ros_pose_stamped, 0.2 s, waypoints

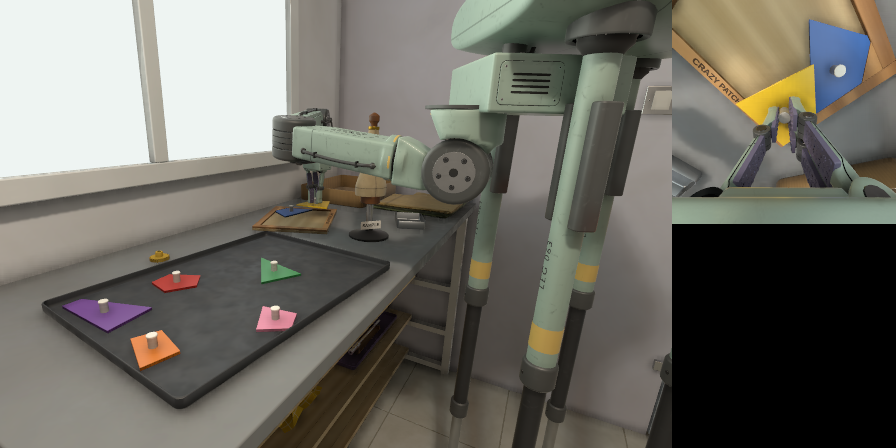R 501 -543 64, 0 0 -100, 69 -72 0, 12. Base. Camera 443 665 319, -1 -96 -27, -100 0 2
pose: {position: {x: 0.5007, y: -0.5434, z: 0.0644}, orientation: {x: 0.928, y: 0.372, z: 0.000, w: 0.000}}
gripper: {position: 0.0118}
base: {forward: 0.0000, left: 0.0000, turn_left: 0.000}

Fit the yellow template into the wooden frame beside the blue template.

pose: {position: {x: 0.5003, y: -0.5430, z: 0.0558}, orientation: {x: 0.932, y: 0.362, z: 0.000, w: 0.000}}
gripper: {position: 0.0000}
base: {forward: 0.0001, left: 0.0000, turn_left: 0.000}
